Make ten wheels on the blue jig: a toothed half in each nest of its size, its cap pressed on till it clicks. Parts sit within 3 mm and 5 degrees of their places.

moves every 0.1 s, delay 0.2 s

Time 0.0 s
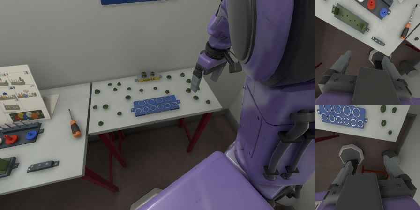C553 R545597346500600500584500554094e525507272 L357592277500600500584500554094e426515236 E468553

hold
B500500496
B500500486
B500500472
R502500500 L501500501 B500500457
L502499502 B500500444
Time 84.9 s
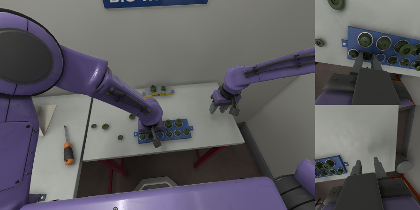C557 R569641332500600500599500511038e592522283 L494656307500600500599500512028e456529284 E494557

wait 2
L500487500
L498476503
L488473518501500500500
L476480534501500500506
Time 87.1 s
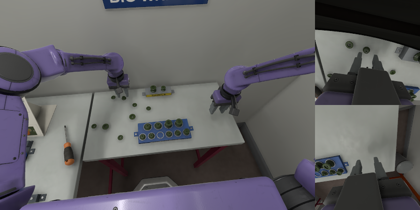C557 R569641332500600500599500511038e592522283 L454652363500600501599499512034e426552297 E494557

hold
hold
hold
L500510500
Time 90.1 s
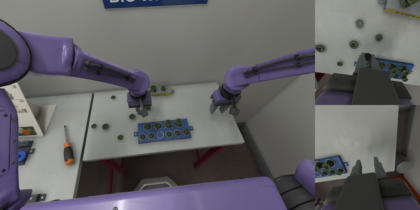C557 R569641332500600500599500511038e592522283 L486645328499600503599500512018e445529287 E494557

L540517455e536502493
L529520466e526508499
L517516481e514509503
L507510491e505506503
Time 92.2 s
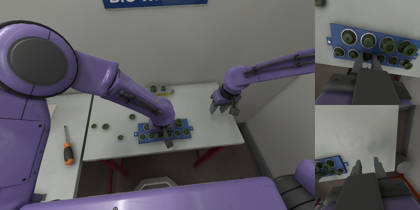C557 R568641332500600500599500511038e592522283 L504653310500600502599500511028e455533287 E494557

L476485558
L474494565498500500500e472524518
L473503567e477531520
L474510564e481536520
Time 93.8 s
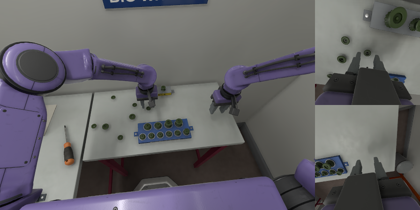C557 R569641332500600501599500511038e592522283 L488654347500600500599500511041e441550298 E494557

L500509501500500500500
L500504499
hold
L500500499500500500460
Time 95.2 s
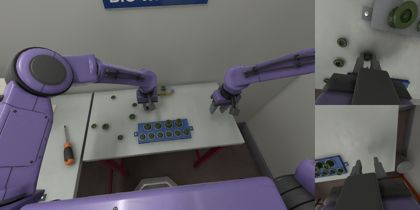C557 R569641332500600500599500511038e592522283 L488656345500600500599500511023e441548297 E494557

L491485431e490457476
L490496426e496462476
L490501427e501466477
L491504436e505473480
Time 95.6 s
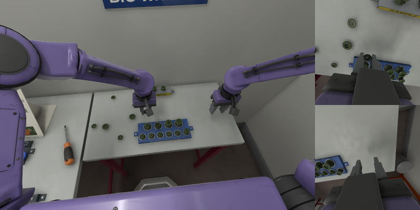C557 R569641332500600500599500511038e592522283 L486647328500600501599500511023e437534290 E494557

L493504449e507481485
L495504467
hold
hold
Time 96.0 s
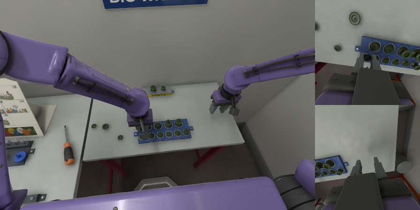C557 R569641332500600500599500511038e592522283 L484648309500600501599500511023e439526284 E494557

hold
hold
hold
L501505500
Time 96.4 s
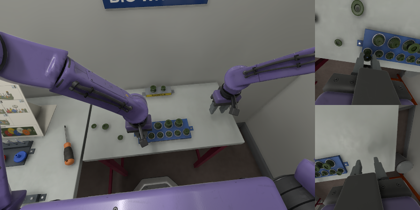C557 R569641332500600500599500511038e592522283 L483649306500600500599500511023e439526284 E494557

L501510500
L501514500
L500514500
L500512500
L500511500
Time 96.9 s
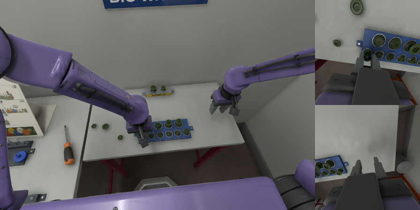C557 R569641332500600500599500511038e592522283 L484652306500600500599500511023e442528285 E494557

L500510500
L500512500
L500513500
hold
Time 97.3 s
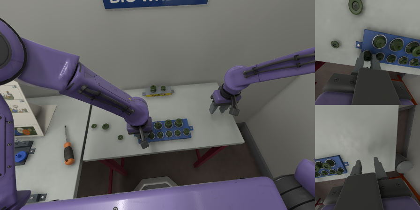C557 R569641332500600501599500511038e592522284 L484654307500600501599500511023e443528287 E494557

hold
hold
L500507500
L500502500
L500501500
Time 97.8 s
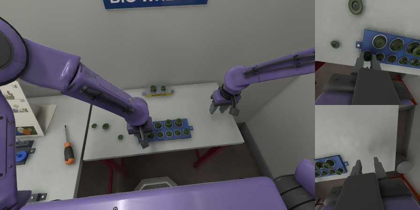C557 R569641332500600501599500511038e592522284 L484654307500600501599500511023e443528287 E494557

L500500500500500500510
L500500500500500500508
hold
hold
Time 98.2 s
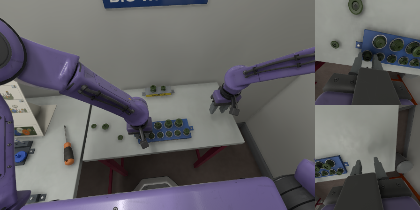C557 R569641332500600501599500511038e592522283 L484654306500600500599500511032e443528286 E494557

L499498500
L497488500
L491478500e479488490
L474475500e465485486
L454481500500500500509e455487484
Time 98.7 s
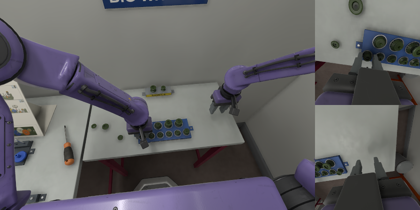C557 R569641332500600500599500511038e592522283 L483652306500600500599500511031e441526284 E494557

L439495500e453492486
L436508499e458499490
L448518499
L463522499
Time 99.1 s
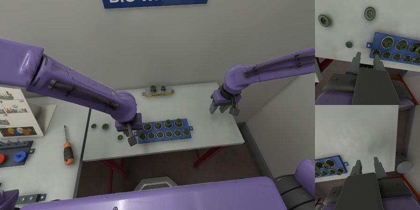C557 R569641332500600501599500511038e592522283 L469646306500600500599500511040e426523280 E494557

L480518500
hold
L497504500
hold
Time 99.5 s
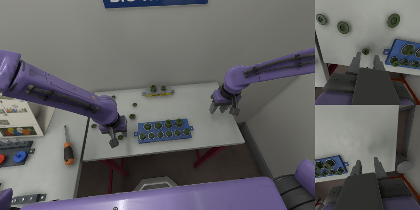C557 R569640332500600500599500511038e593521283 L458652306500600500599500511040e423525281 E494557

hold
hold
L500511500
L500520500
L499524500
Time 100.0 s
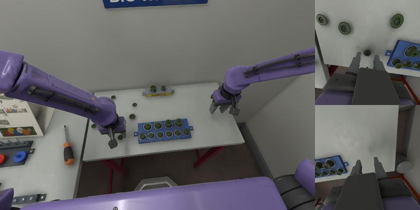C557 R569641332500600501599500511038e592521283 L457653306500600500599500511040e424525281 E494557

L499518501
L500510500
L500504500
hold
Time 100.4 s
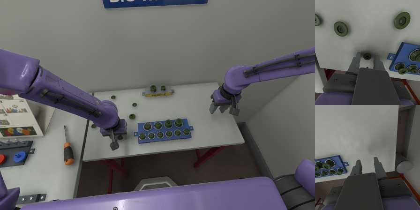C557 R569641332500600500599500511038e592521283 L457660306500600500599500511040e428529285 E494557

L500500500500500500460
hold
hold
hold
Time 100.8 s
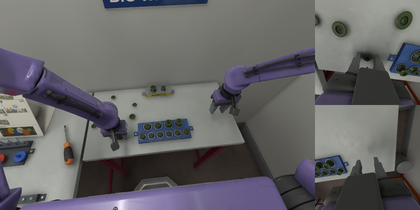C557 R569641332500600501599500511038e592522283 L457660306500600500599500511024e428529285 E494557

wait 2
L502487500
L506475500e486488487
L520464501e490483484
L535463500e501485487
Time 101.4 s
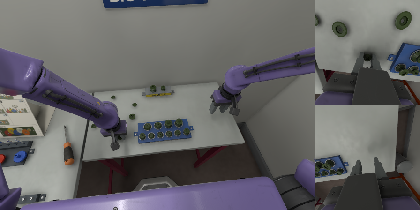C557 R569641332500600500599500511038e592522283 L458657306500600500599500512024e427527283 E494557

L551472501e520491496
L561484501e534499505
L567495502e542506511
L567500502e545510512
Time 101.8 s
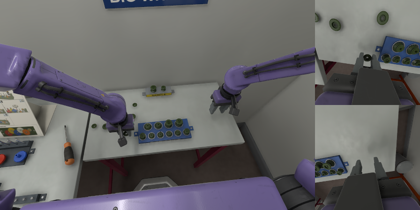C557 R569641332500600501599500511038e593522283 L471648307500600500599500511024e430524281 E494557

L558503501e540512510
L546504500e532511508
L528504499
L514502500
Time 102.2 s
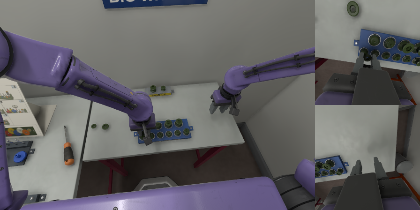C557 R569641332500600501599500511038e592522283 L490648307499600500599501511024e443527285 E494557

hold
L501500500
hold
hold
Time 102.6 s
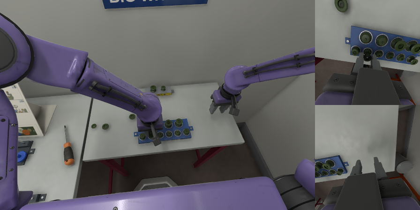C557 R569641332500600500599500511038e592522283 L494649307500600500599500511024e446528285 E494557

L500505500
L500510501
L500514501
L500514501
L500513500
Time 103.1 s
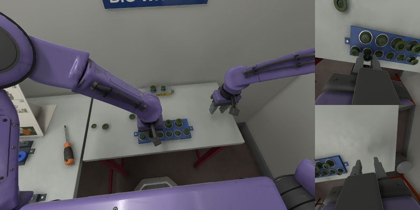C557 R569641332500600501599500511038e592522283 L494650307500600500599500511024e447529286 E494557

L500511500
L500510499
L500512500
L500513500
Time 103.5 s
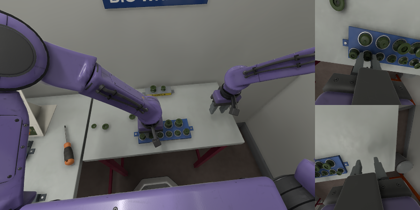C557 R569641332500600501599500511038e592522283 L494653308500600500599500511024e449531287 E494557

hold
hold
hold
L500515500
L500517500
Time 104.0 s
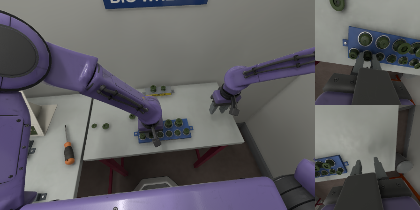C557 R569641332500600501599500511038e592522284 L494654308500600501599500511024e449531288 E494557

hold
hold
hold
hold
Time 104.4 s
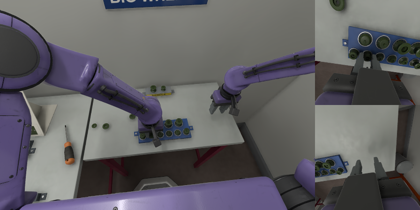C557 R569641332500600501599500511038e592522284 L494654309500600501599500511024e450531288 E494557

L500509500
L500503500
L500501500
L500500500499500500510
L500500500500500500507
hold
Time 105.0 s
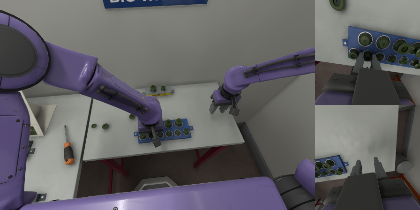C557 R569641332500600501599500511038e592522283 L494653307500600500599500511024e449530287 E494557

hold
L500498500
L498490502e490496499
L493482507
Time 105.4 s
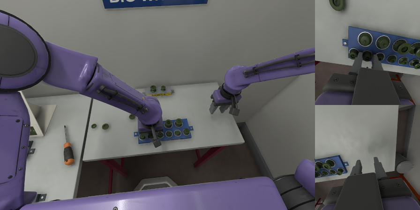C557 R569641332500600501599500511038e592522283 L494653307500600500599500511031e449530287 E494557

L481481519
L469486532500500500516
L459493542
L456499546e460514508
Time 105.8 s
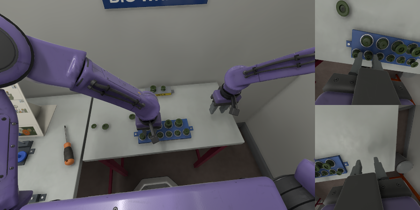C557 R569641332500600501599500511038e592522283 L489648312500600500599500511045e442529287 E494557

L455504546
L456509545
L463514537
L472517527
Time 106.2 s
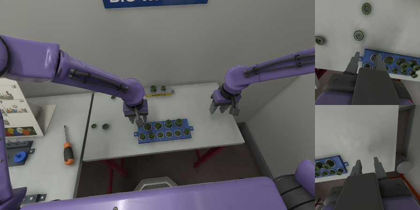C557 R569640332500600501599500511038e593521283 L474649328500600500599500511047e430534289 E494557

L485514516
hold
hold
L500500500
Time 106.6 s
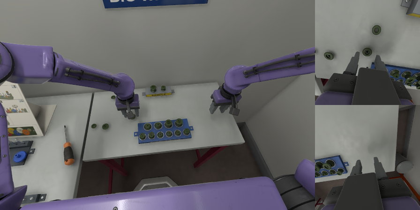C557 R569641332500600500599500511038e592521283 L468653333500600500599500511047e426539291 E494557

hold
hold
L500511500
L500520500
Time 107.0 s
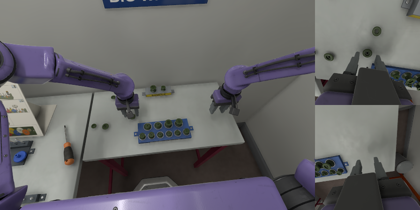C557 R569641332500600501599500511038e592522283 L468653334500600500599500511047e426539291 E494557

L500523500e503516509
L500518501e501513507
L500510501e499508504
Le500503502
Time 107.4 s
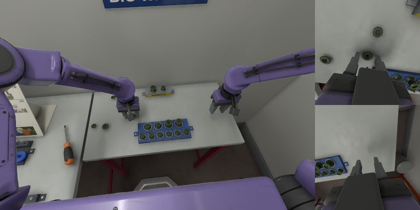C557 R569641332500600500599500511038e592522283 L468659334500600500599500511047e427542294 E494557

hold
L500500499500500500460
L500500500500500500460
L500500500500500500461
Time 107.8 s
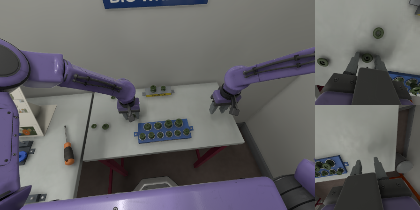C557 R569641332500600500599500511038e592522283 L468660334500600500599500511039e427544294 E494557

hold
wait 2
L501487499
L504474496
L514461489
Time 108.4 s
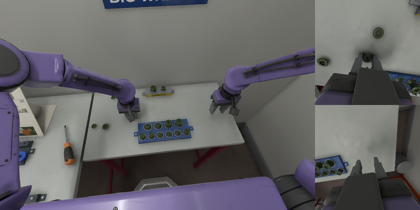C557 R569641332500600500599500511038e592522283 L468660334500600500599500511030e427543294 E494557

L527459479
L540468470
L548482464e528482491
L545495466e530490495
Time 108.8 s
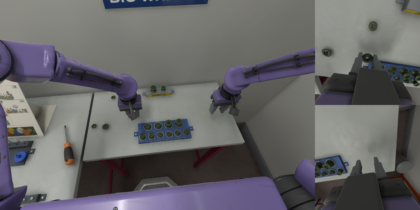C557 R569641332500600500599500511038e592522283 L477647328500600501599500512030e430534289 E494557

L537502472e526496498
L523504482
hold
hold
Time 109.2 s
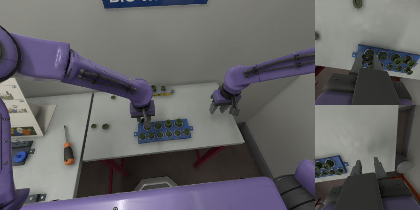C557 R568641332500600500599500511038e592522283 L488647319500600500599500511030e439531288 E494557

hold
hold
L500505501
L500510501
L500514501
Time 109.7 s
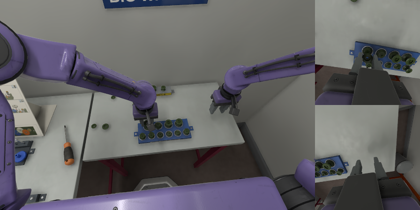C557 R569641332500600500599500511038e592522283 L489647319500600500599500511030e440531288 E494557

L500515501
L499515501
L500515501
L500515500
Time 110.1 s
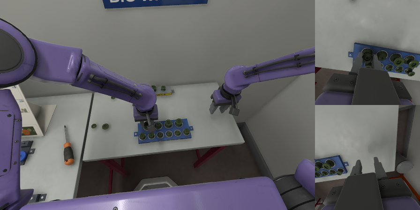C557 R569641332500600500599500511038e592522283 L489652319500600500599500511030e442534290 E494557

L500517500
hold
hold
hold
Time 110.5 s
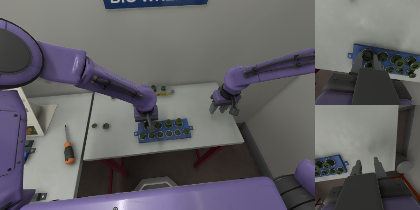C557 R569641332500600501599500511038e592522285 L489653321500600501599500512030e443535292 E494557

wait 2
L500509500
L500503500
L500501500
L500500500499500500510
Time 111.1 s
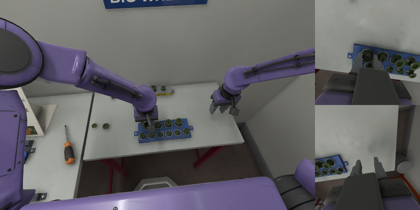C557 R569641332500600501599500511038e592522284 L489652320500600501599500512030e443534291 E494557

L500500500500500499508
hold
L500499500500500500500
L499498500
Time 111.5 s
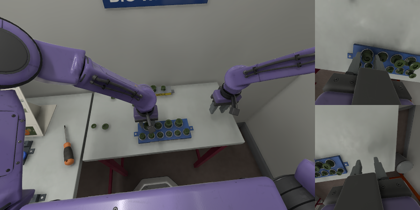C557 R569640332500600500599500511038e592521283 L489652319500600500599500512038e442534290 E494557

L498490503e491497499
L494481509e485495497
L486480525
L476486541
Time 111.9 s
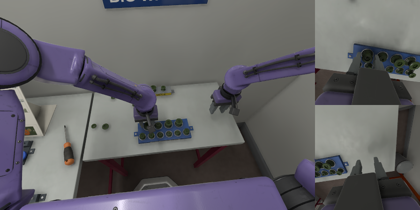C557 R569641332500600500599500511038e592522283 L489651319500600500599500512038e440533289 E494557

L469494553
L466500558e475525513
L466506559
L467511557
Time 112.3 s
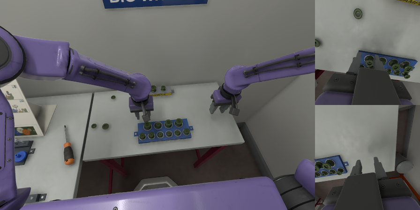C557 R569641332500600501599500511038e592522283 L482646332500600500599500512038e433537292 E494557

L472517546
L480520534
L489517519
L495510509
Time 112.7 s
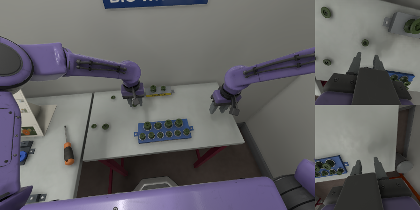C557 R569641332500600501599500511038e592522283 L471651350500600499599500512038e429547296 E494557

hold
hold
hold
hold
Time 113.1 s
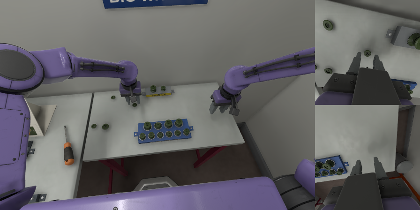C557 R569641332500600501599500511038e592522283 L469653352500600500599500512038e429550297 E494557

L501511500
L501520500
L500523499
L500518500
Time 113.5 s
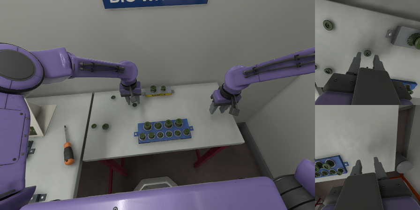C557 R569641332500600501599500511038e592522283 L469655352500600500599500512038e430551297 E494557

L499510500
hold
hold
L500500500500500499462
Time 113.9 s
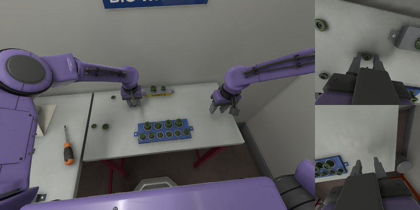C557 R569641332500600500599500511038e592522283 L469660352500600500599500512038e431554298 E494557

hold
hold
L500500500500500500500
hold
